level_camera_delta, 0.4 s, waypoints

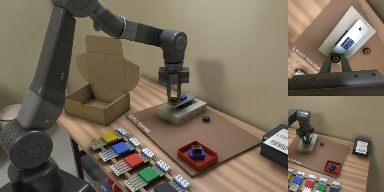R 91 474 951, 0 100 0, 99 0 -11, 25. Camera 573, -2 43 90, 100 5 0

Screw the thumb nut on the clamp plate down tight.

R500501500500603500494
